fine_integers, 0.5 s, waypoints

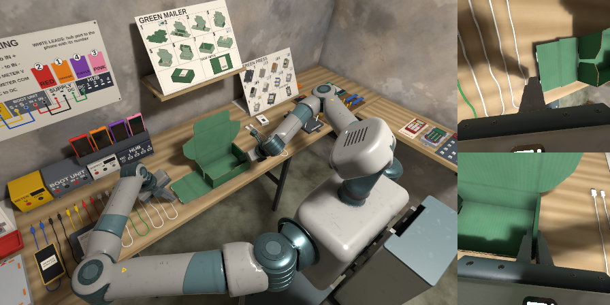R 578 -103 37, 62 3 -78, 0 -100 -4, 9. L 579 286 36, 0 -42 -91, 0 -91 42, 0. Base. Camera -53 494 951, 55 -44 -71, -61 -79 2
57802,-10307,3678,-29352,158,-10192,895,57878,28613,3573,27048,64,3,0,0,0,0

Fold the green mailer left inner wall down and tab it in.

57820,-10464,3596,-29107,304,-10061,634,57844,26073,3208,27030,88,39,1,6,0,0
